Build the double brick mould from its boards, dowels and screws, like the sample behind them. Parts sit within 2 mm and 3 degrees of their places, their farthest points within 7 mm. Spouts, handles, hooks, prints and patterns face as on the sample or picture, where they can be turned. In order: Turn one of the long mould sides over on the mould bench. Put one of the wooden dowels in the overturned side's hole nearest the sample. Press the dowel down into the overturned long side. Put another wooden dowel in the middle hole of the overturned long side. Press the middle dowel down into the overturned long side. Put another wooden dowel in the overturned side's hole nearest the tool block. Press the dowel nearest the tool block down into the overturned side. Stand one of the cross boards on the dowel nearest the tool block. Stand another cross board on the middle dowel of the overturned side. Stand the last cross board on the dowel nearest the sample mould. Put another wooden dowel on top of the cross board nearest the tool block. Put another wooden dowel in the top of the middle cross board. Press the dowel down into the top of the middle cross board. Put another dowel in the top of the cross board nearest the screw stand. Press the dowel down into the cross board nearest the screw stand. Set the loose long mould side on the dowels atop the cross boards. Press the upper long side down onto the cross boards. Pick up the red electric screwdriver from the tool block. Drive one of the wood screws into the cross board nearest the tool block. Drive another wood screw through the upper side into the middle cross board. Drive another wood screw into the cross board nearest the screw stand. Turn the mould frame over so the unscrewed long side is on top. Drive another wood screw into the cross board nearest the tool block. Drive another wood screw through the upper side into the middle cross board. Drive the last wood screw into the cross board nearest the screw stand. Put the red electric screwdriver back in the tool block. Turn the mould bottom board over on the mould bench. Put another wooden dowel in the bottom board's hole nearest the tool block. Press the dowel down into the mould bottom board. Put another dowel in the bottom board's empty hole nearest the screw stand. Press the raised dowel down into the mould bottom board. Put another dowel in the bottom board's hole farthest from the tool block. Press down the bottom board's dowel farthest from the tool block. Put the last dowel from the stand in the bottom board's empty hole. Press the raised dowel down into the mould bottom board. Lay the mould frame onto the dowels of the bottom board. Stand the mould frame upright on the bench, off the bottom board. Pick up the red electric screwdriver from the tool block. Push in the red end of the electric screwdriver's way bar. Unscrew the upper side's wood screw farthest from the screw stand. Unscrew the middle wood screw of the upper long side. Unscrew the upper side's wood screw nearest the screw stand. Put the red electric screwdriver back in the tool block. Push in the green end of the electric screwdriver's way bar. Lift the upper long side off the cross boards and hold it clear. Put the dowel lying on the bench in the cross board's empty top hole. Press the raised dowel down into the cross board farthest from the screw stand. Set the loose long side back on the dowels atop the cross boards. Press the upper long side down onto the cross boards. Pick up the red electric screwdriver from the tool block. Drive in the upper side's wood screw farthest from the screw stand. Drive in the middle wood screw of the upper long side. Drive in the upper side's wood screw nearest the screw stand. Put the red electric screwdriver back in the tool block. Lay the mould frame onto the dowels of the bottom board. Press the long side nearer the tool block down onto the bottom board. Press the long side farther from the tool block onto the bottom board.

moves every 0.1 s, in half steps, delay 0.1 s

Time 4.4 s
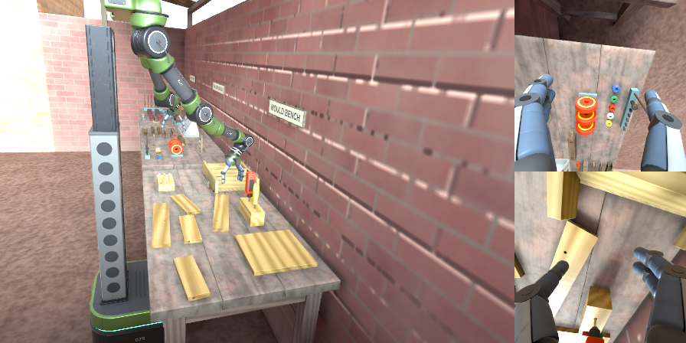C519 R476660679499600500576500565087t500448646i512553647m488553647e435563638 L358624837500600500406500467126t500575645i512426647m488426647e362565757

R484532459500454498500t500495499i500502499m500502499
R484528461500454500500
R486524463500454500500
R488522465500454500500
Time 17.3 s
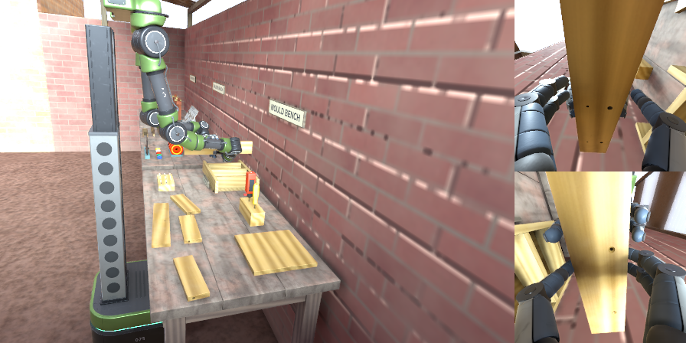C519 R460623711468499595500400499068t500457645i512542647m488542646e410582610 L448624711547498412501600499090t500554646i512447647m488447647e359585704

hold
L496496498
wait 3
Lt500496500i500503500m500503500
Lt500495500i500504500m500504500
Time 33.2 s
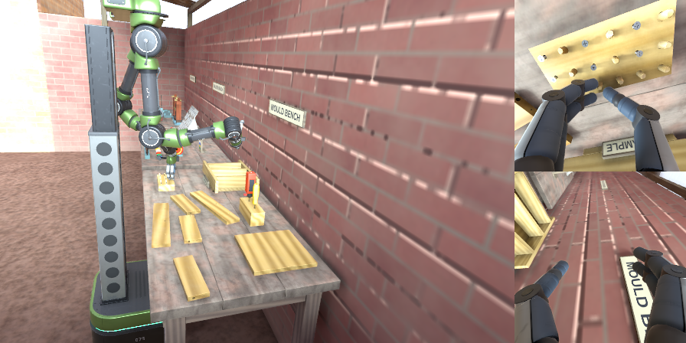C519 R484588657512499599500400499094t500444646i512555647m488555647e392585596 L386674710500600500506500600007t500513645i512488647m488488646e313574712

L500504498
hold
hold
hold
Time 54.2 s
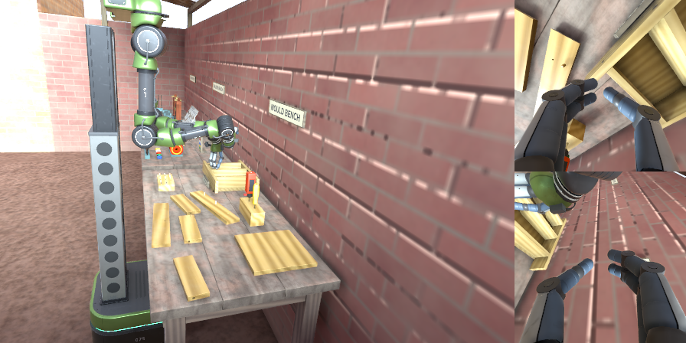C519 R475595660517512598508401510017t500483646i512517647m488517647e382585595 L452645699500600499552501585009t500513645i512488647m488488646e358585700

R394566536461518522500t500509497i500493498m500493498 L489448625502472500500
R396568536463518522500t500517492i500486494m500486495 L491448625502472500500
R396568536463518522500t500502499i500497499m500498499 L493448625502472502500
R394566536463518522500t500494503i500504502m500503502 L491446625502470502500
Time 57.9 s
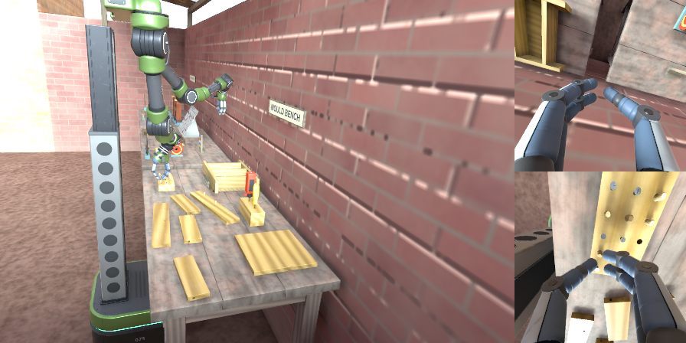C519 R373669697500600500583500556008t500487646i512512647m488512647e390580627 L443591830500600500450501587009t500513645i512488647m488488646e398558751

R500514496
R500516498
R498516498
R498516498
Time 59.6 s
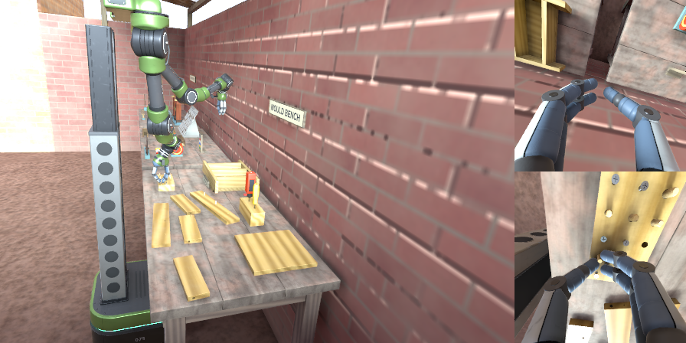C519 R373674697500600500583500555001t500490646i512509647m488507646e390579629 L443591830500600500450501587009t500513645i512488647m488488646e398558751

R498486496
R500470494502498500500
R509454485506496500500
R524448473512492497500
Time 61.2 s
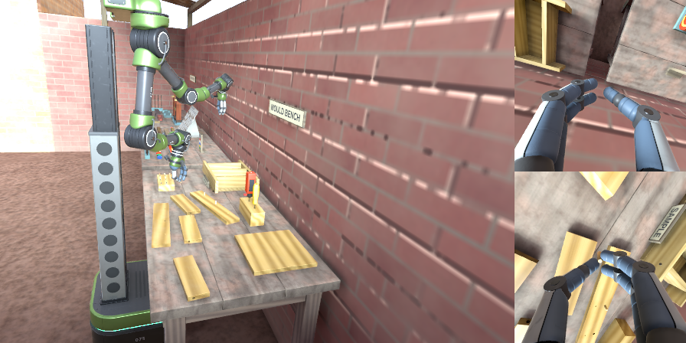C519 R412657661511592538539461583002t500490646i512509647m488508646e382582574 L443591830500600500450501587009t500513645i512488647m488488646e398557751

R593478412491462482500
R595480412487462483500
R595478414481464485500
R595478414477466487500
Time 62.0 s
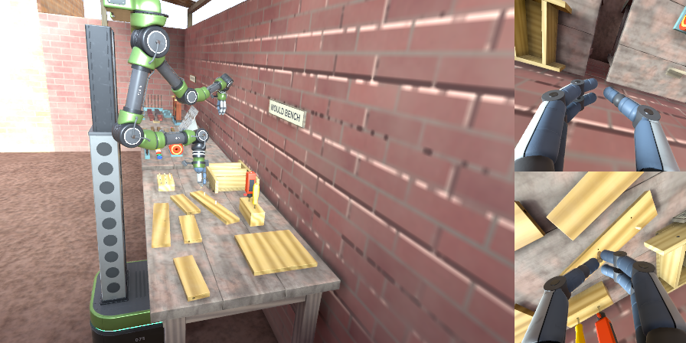C519 R443650633509596526497474597002t500490646i512509647m488508646e372582580 L443591830500600500450501587009t500513645i512488647m488488646e398557751

R597478418462476508500
R592480423465480512500
R563486446475486510500
R532492470
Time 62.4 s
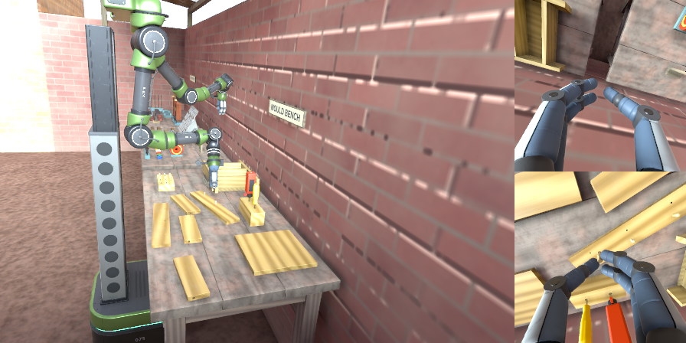C519 R460646618502600507483494598002t500490646i512509647m488508646e380584590 L443591830500600500450501587009t500513645i512488647m488488646e398557751

hold
hold
R500500498498500498500
R500500500
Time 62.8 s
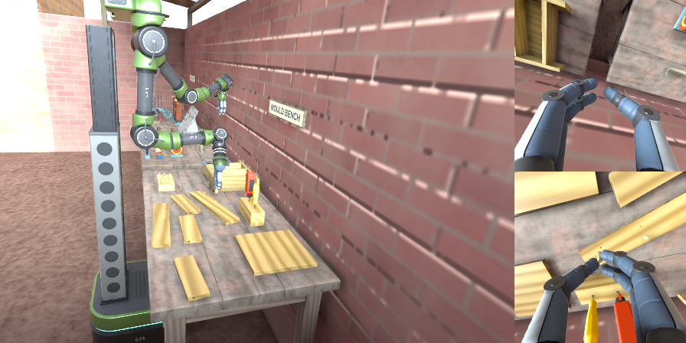C519 R463645615500600501480499598002t500490646i512509647m488508646e383585592 L443590830500600500450501587009t500513645i512488647m488488646e397558751

hold
L500500498
R500510498e502510502 L500508498e502508502
R498526498e502528502 L498524496e502526502
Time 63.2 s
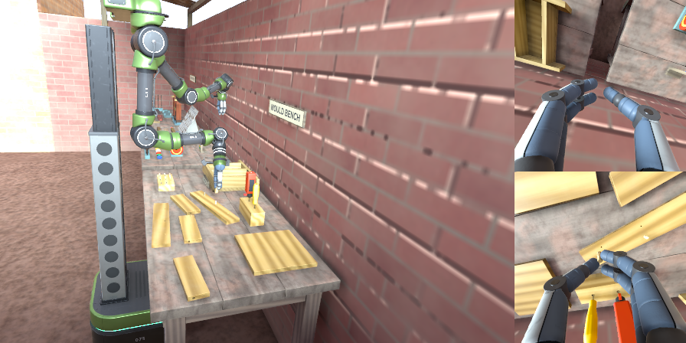C519 R464645615500600500480500598002t500490646i512509647m488508646e383585592 L443591830500600500450501587009t500513645i512488647m488488646e398557751

R498546498e502544502 L498542496e502542500
R498556498e502552502 L498554496e502550500
R500560498e502552502 L500558498e502552500
R500554498e502552502 L500552498e502550500
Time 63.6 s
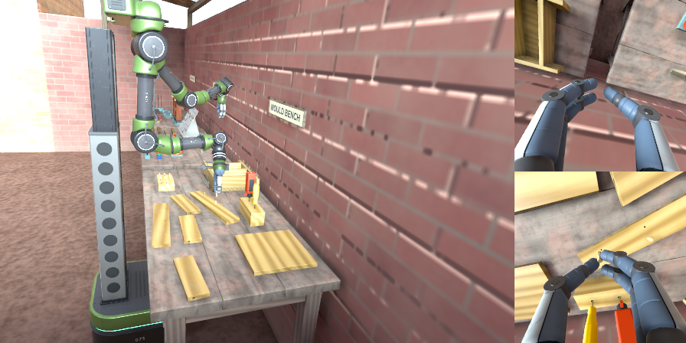C519 R464652615500600500480500598002t500490646i512509647m488508646e383591592 L443597830500600500450501587009t500513645i512488647m488488646e397564751

R500540498e502550502 L498536498e502546502
L498516496
hold
hold
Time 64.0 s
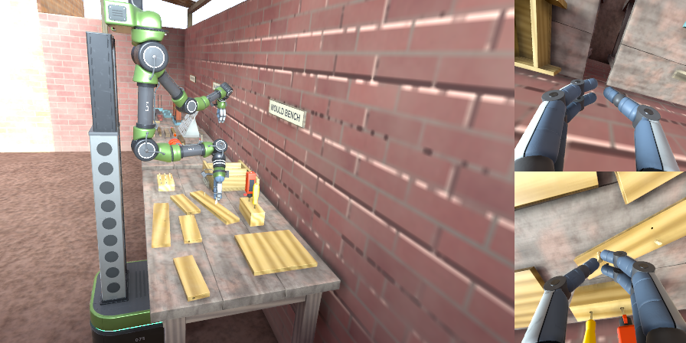C519 R464659615500600500480500598002t500490646i512509647m488508646e383599592 L443605830500600500450501587009t500513645i512488647m488488646e398572751

R498500496
hold
hold
R529518512
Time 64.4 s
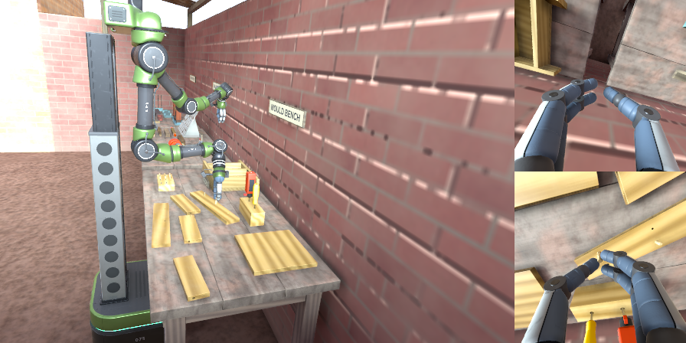C519 R464659615500600500480500598002t500490646i512509647m488508646e383599592 L443605830500600500450501587009t500513645i512488647m488488646e398572751

R560534527
R578546535502502500500
R574548534
R549552523
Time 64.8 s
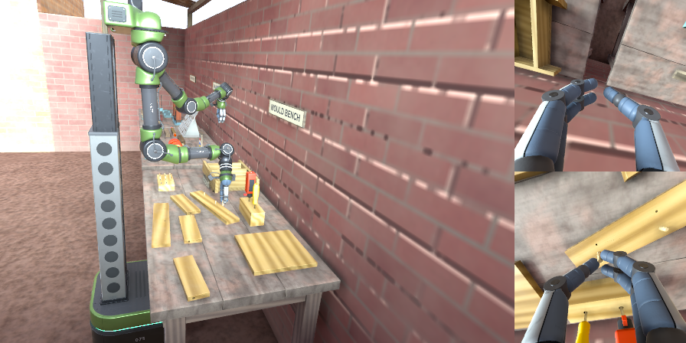C519 R475666620500600500480500598002t500490646i512509647m488508646e395599598 L443605830500600500450501587009t500513645i512488647m488488646e398572751

R525552511
R506538502
hold
hold
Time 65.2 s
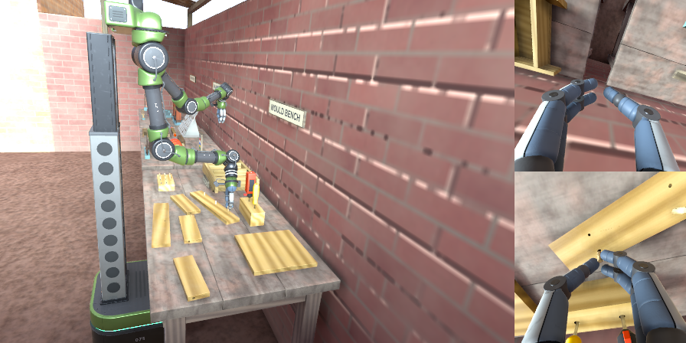C519 R478673622500600500481500598002t500490646i512509647m488508646e399599600 L443605830500600500450501587009t500513645i512488647m488488646e397572751

R498500498500500500500
hold
R500500498
R502502498 L498498498
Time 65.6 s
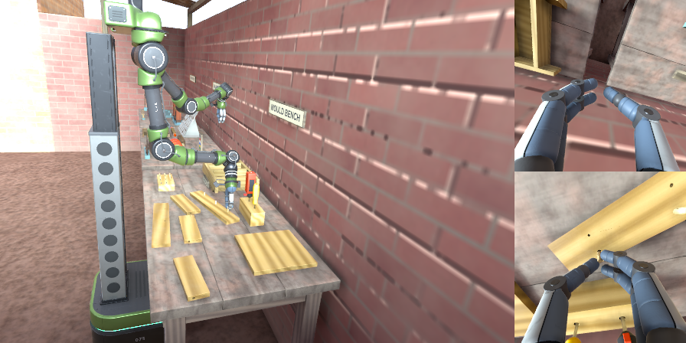C519 R478673622500600500481500598002t500490646i512509647m488508646e399599600 L443605830500600500450501587009t500513645i512488647m488488646e398572751

R502504498
R502506498
R500508498
R500510498
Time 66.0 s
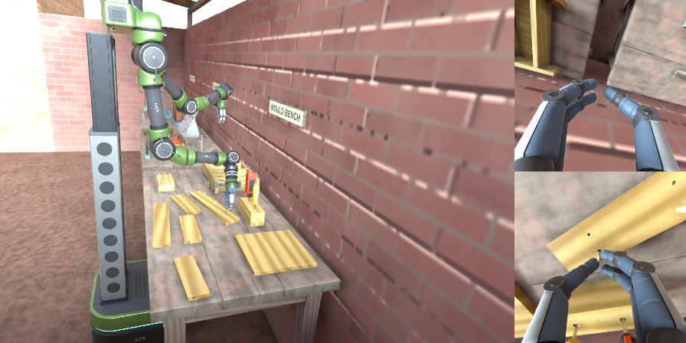C519 R479674622500600500481500598002t500490646i512509647m488508646e400599601 L443605830500600500450501587009t500513645i512488647m488488646e397572751

R500510498
R500510498
R498510498
hold
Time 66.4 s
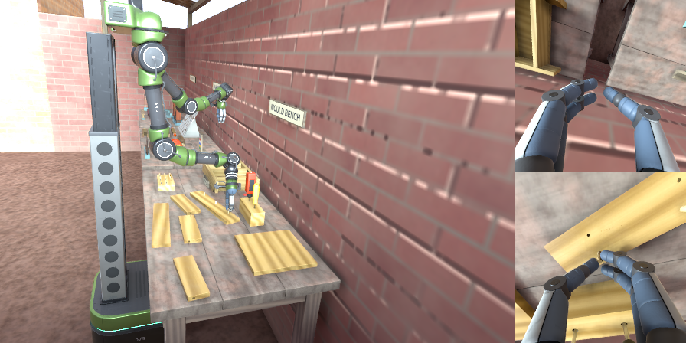C519 R479676622500600500481500598001t500490646i512509647m488508646e400599601 L443605830500600500450501587009t500513645i512488647m488488646e397572751

hold
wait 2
R498498498t500501500i500499500
R498482498t500499500i500501500m500501500
R498466500t500498500i500503500m500503500
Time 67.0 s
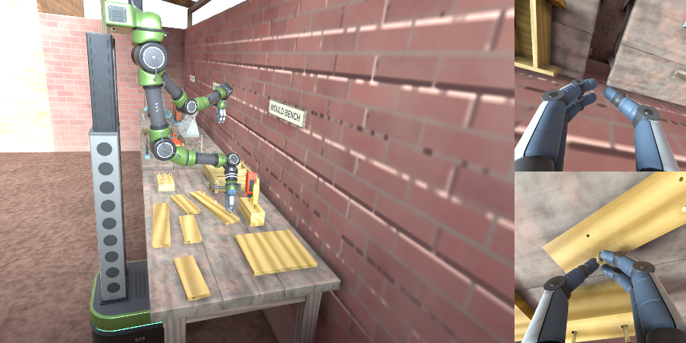C519 R479677622500600500480500598002t500490646i512509647m488508646e400599601 L443605830500600500450501587009t500513645i512488647m488488646e397572751

R490462509t500497500
R485472517t500498500i500503500
R485486515498500500500
Rm500501501
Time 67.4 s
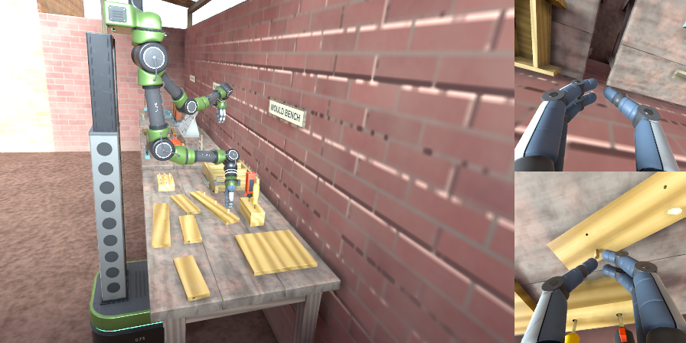C519 R478672623500600500480500598007t500487646i512512647m488510646e399599600 L443605830500600500450501587009t500513645i512488647m488488646e397572751

R496498502
hold
Ri500499499
hold
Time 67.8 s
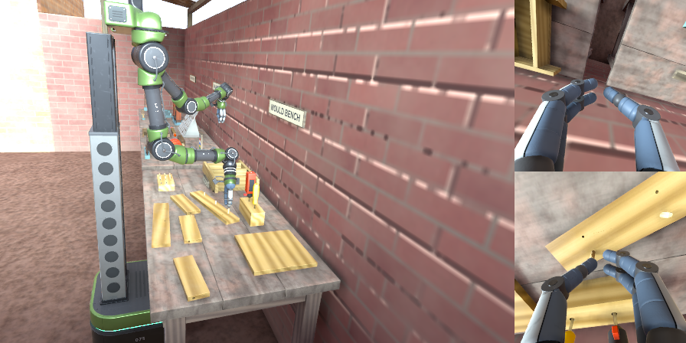C519 R477671625500600499481500598008t500487646i512512647m488512647e399599601 L443605830500600500450501587009t500513645i512488647m488488646e397572751

hold
R500500496
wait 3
R498504496
R498510496
R498516498
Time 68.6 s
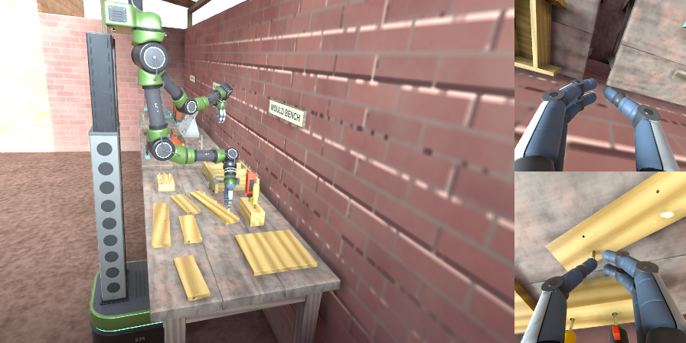C519 R477671624500600499481500598007t500487646i512511646m488512647e399599601 L443605830500600500450501587009t500513645i512488647m488488646e397572751

R498518498
R500520498502500498500
R500522498
R500526498
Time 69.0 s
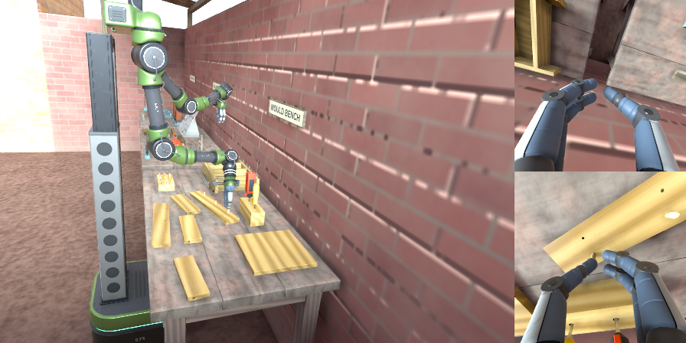C519 R477674624500600499481501598007t500487645i512511646m488512647e399599601 L443605830500600500450501587009t500513645i512488647m488488646e397572751

R500528500
R498530500t500498501
R498532500
R498532502
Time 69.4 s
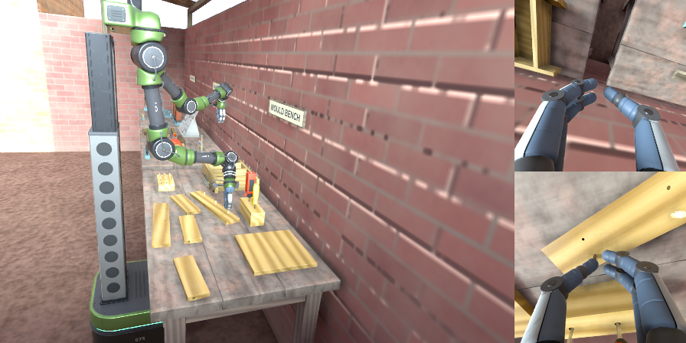C519 R477675624501600499481501598006t500489644i512511646m488512647e400599601 L443605830501600500450501587009t500513645i512488647m488488646e398572751

R498530502t500496503
R498518502t500496504
R498502502t500496505
R498482502t500495505
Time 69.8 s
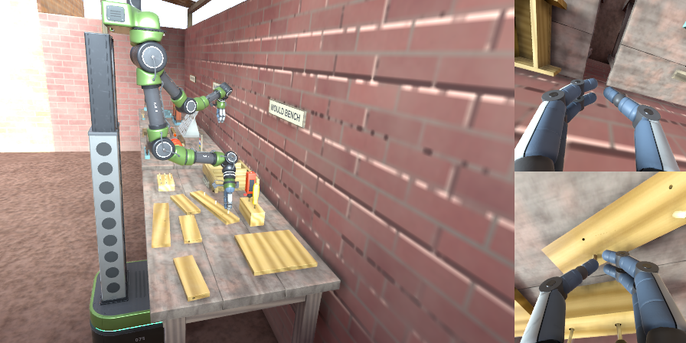C519 R477676624501600498481502598006t500489643i512511646m488512647e400599601 L442605830501600500450501587009t500513645i512488647m488488646e398572751

R498466500
R498466498
R496476496t500501499
Rt500503498
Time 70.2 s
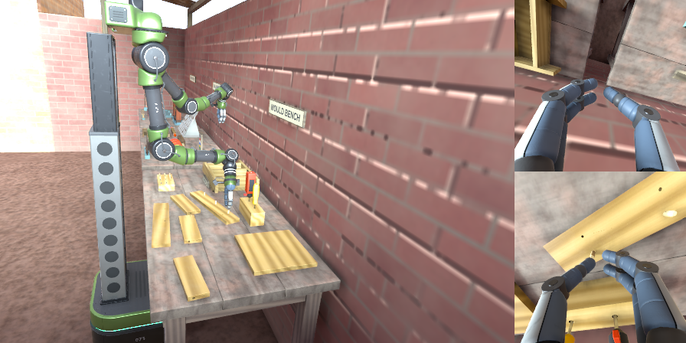C519 R477672625500600500481500598010t500484648i512511646m488512647e398599600 L443605830500600500450501587009t500513645i512488647m488488646e398572752

hold
hold
hold
hold
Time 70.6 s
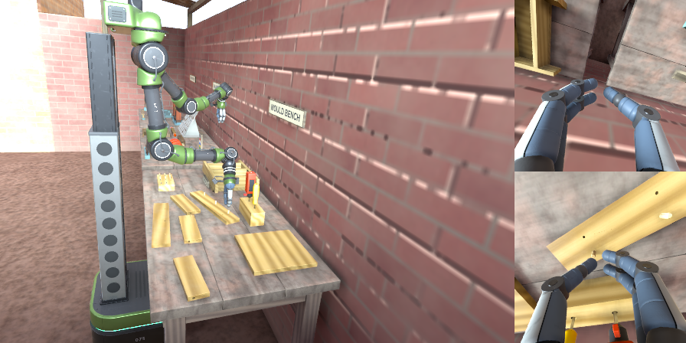C519 R476670624501600500481500598008t500487646i512511646m488512647e398599600 L443605830500600500450501587009t500513645i512488647m488488646e397572751

R500500498
R500500498
hold
hold
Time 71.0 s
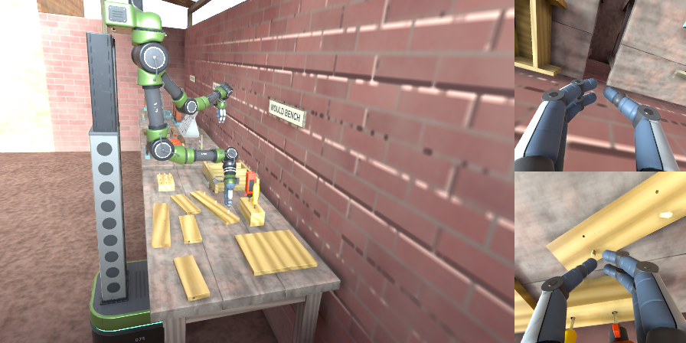C519 R477670624500600500481500598008t500487646i512511646m488512647e398599600 L443605830500600500450501587009t500513645i512488647m488488646e397572751

hold
R490490461498512498500t500496500i500504501m500504500
R477482423498526494500t500488500i500512501m500512500
R465484388496538492500t500480500i500520500m500520500
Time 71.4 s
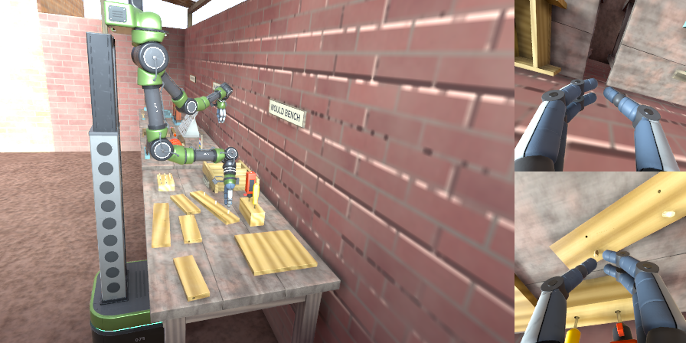C519 R476669619502600499487501599014t500483646i512515647m488515647e396599599 L443605830500600499450501587009t500513645i512488647m488488646e397572751

R461494374495542490500t500475500i500526500m500526500
R458502368495544490500t500473500i500528500m500528500
R458506368493546490500t500476499i500525499m500525499
R460506370493546490500i500516499
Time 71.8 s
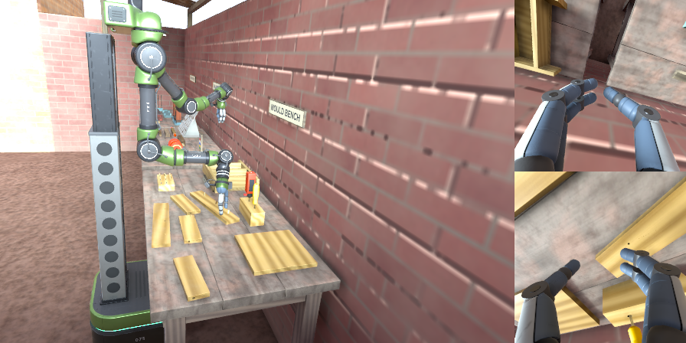C519 R470668600506600497509503600067t500457646i512541647m488541647e387599595 L443605830500600500450501587009t500513645i512488647m488488646e397572751

R460506370493546490500t500492499
R460506368493546490500m500503500
R460506368493546490500
R460506368493544490500
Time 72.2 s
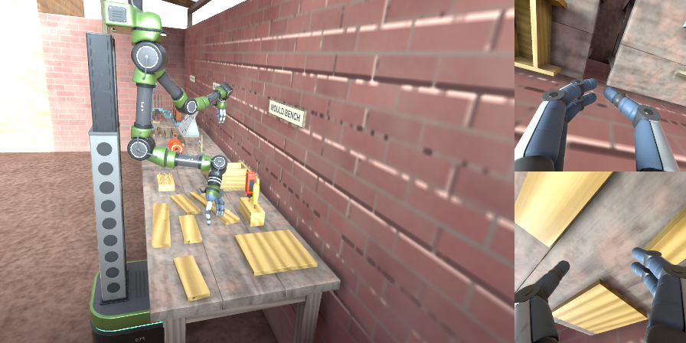C519 R463669577510599491537504593090t500446645i512552646m488553646e380599596 L443605830500600500450501587009t500513645i512488647m488488646e398572751

R460506368493544490500
R462506368493546490500
R462506368493546490500
R462506368493546490500
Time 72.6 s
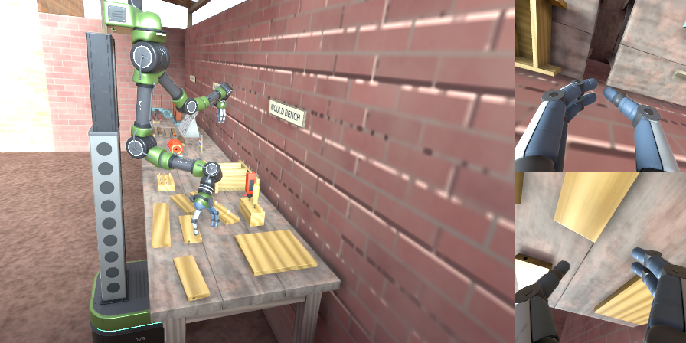C519 R456671554513598486561504579090t500446645i512552646m488553647e378599599 L443605830500600500450501587009t500513645i512488647m488488646e398572751

R462506368491546490500
R462506368492546492500
R462506368494544492500
R462506372494542492500
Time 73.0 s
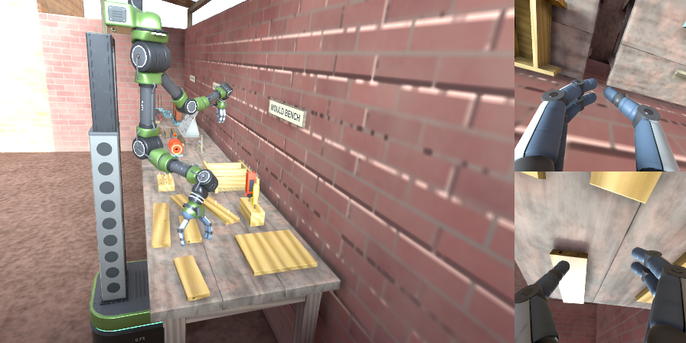C519 R449672529513597478582502557090t500446645i512552646m488553647e387599599 L443605830500600500450501587009t500513645i512488647m488488646e398572751

R467504384496540492500
R477502421496528494500
R490500459
hold
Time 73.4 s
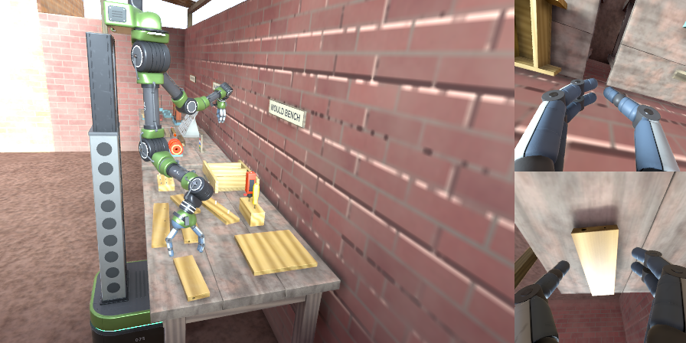C519 R445672513512596473591500541090t500446645i512552646m488553647e393599594 L443605830500600500450500587009t500513645i512488647m488488646e398572751

hold
hold
hold
hold
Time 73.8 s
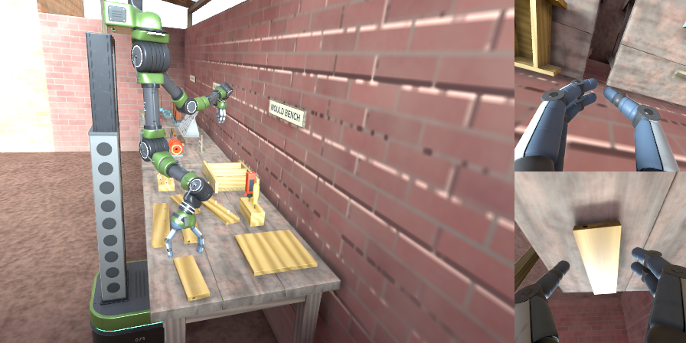C519 R445672513512595473591500541090t500446645i512552646m488553647e393599594 L443605830500600500450501587009t500513645i512488647m488488646e398572751

R514506465514500507500
R528510432527500512500
R541510405537500516500
R539516406537500518500
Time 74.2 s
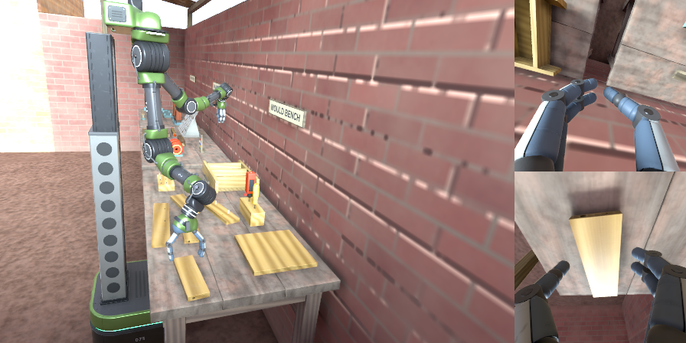C519 R447673507508598482591500541090t500446645i512552646m488553647e399599587 L443605830500600499450501587009t500513645i512488647m488488646e398572751

R530528424531498514500
R517542451521500509500 L498498498
R507546478
R500542492
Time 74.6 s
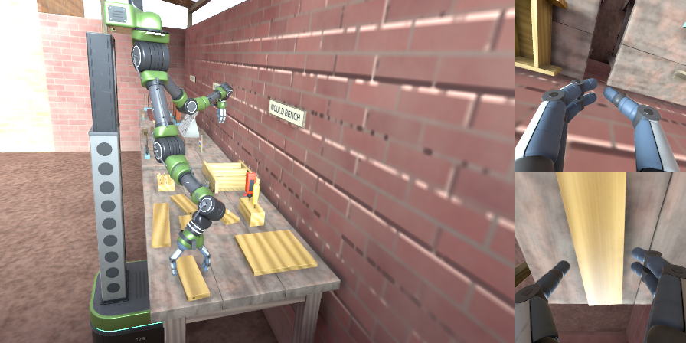C519 R453680494500600500591500541090t500446645i512552646m488553647e418589563 L443605830500600500450500587009t500513645i512488647m488488646e398572751

R498526500500500500500
hold
hold
hold
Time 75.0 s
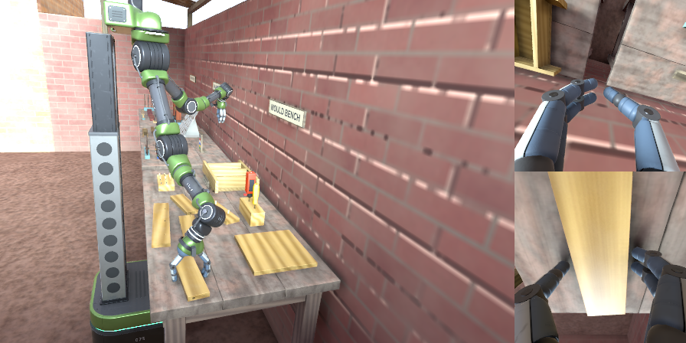C519 R453684494500600500591500541090t500446645i512552646m488553647e420587560 L443605830500600500450500587009t500513645i512488647m488488646e398572751

R498500500
hold
Rt500506500i500494500m500495500
hold
Rt500506500
R498500500t500506500i500494500m500495500
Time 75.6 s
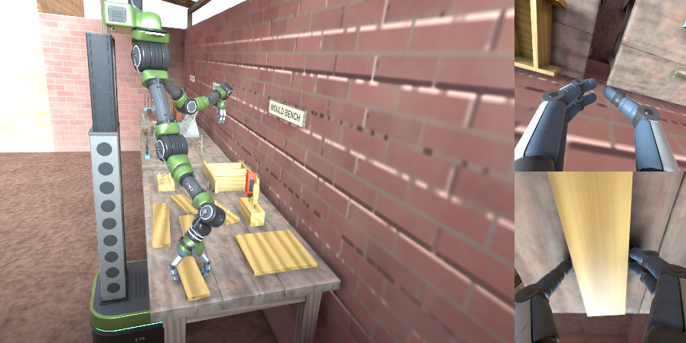C519 R453684494500600500591500541081t500451645i512548646m488550647e420587560 L443605830500600500450500587009t500513645i512488647m488488646e398572751

Rt500506500i500494500m500495500
Rt500505500m500495500
Rt500505500i500499500m500495500
Rt500500501m500495500
Rm500495500
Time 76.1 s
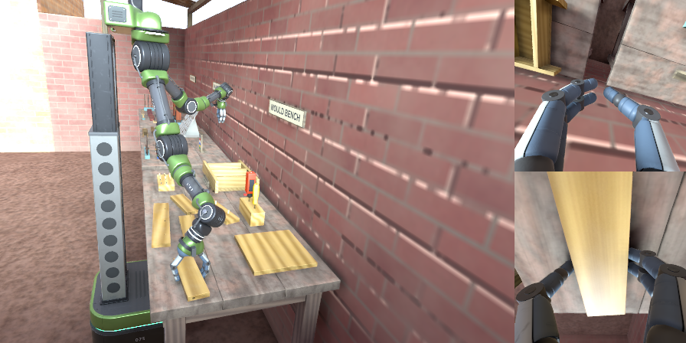C519 R453684494500600500591500541073t500455646i512545646m488545646e420587560 L443605830500600500450500587009t500513645i512488647m488488646e398572751

Rt500507500i500495500
Rt500522496i500484499m500485499
Rt500535490i500473496m500475496
Rt500537489i500470495m500470495
Rt500537489i500467494m500468494
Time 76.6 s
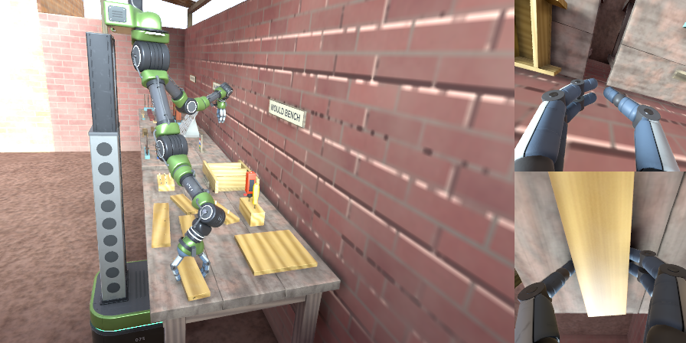C519 R453684494500600500591500541068t500459645i512544646m488545646e420587560 L443605830500600500450500587009t500513645i512488647m488488646e398572751

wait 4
R496500500
hold
hold
R496478500
R496456502500498502500
R501434510500492504500
